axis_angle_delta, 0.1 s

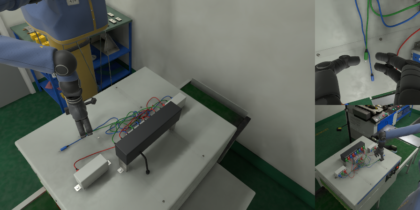R 713 -424 49, 10 -4 -99, 95 -28 10, 36, tips 0 -30 159, 15 28 160, -15 29 160. Base. Camera 1302 -660 887, -41 54 -74, 73 68 9

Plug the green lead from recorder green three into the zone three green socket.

position: 0.0 0.0 -0.2; rotation: 0.05 0.04 1.00 0.2; gripper: 3.7; thumb: 0.0 0.0 0.0; index: 0.0 0.0 0.0; middle: 0.0 0.1 0.0
base: 0.0 0.0 0.0
